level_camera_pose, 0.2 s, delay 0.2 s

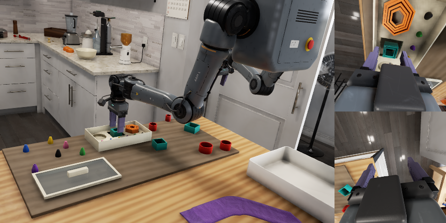R 349 424 1754, -9 98 19, 79 -5 61, 94. L -171 543 1236, 0 100 0, 61 0 -80, 62. Base. Camera 608, 4 34 94, 99 -11 0
R587606688491598519579495561094 L457636559500600500561500420062 B500500500

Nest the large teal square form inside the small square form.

L475628554500600500555500416062
